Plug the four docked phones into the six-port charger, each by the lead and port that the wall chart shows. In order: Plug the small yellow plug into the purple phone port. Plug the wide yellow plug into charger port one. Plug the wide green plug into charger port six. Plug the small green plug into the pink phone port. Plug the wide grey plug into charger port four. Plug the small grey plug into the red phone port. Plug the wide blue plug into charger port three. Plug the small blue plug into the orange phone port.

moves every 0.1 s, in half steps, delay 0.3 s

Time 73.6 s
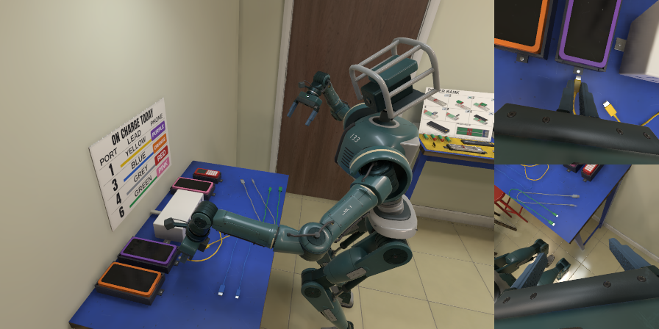C530 R563628572453582466442500581110e631635625 L453683414466593509524500597011e546639392

L481500504
L478502505
hold
hold
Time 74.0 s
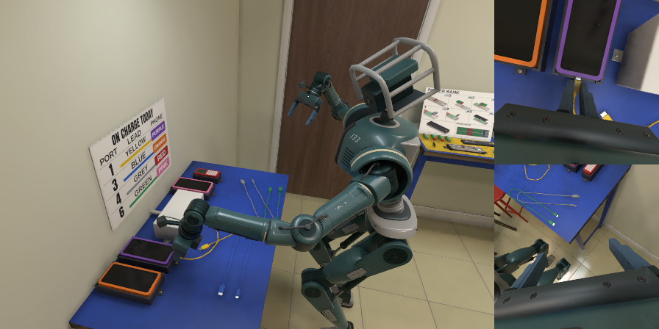C530 R564628572453582466442500581110e631635625 L448683415466594508524501597011e541638399

L493502503
L498502502
L502502500
L506502501
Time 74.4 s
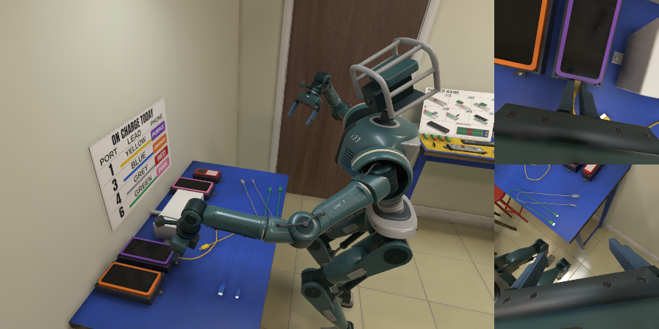C530 R564628572453582466442500581110e631635625 L447683415467594507524501597011e539637401

hold
L504500501
L504500501500500498500
hold
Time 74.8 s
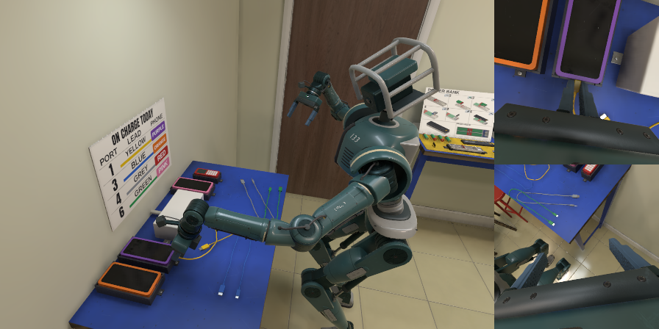C530 R563628572453582466442500581110e631635625 L447683415465593508524501597011e541638399

L500500500500500500500
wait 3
L500500500500500500510
L500500500500500500507
L502498500
